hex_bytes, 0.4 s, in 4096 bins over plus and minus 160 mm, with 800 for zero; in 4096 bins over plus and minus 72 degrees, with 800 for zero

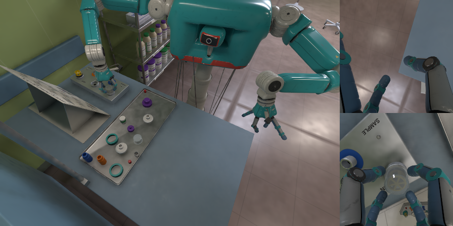R -314 644 640, 1 100 -1, -36 0 -93, 50, tips 0 -32 123, 32 0 123, 0 32 123, -31 0 123. L 415 585 361, 22 92 -33, -88 4 -48, 36, tips 0 25 124, 96 0 108, 0 -24 123, -96 0 108. Base. Camera 1578, 3 81 59, 100 -3 0

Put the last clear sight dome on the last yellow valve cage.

97690C64180380178393C8007ED80080080080080080E8017F1800803800800800800800800B66800800800800800800800800800800800800800800800
